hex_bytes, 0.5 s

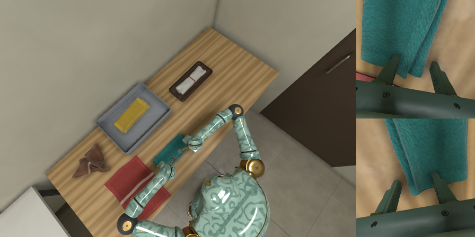R 39 1160 219, -16 98 11, -69 -19 70, 56. L -106 1160 69, -13 98 14, 73 19 -66, 56. Base. Camera 1180, -2 94 33, 100 2 0

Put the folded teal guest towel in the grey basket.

80784B80B7648037F99958047C280B89D804802A11800800800
